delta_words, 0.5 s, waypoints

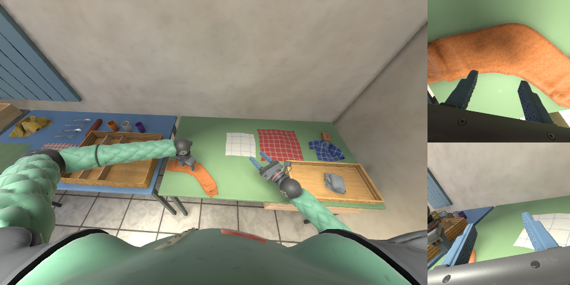R 228 639 401, -55 3 83, 82 20 54, 70. L -161 790 425, 0 100 0, 86 0 -51, 62. Base. Head 0 52. Camera 1668, 0 79 61, 100 0 0

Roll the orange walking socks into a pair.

R right 1 tipaway 0 L right 122 down 26 near 68 tipaway 1 cw 26 tipleft 1
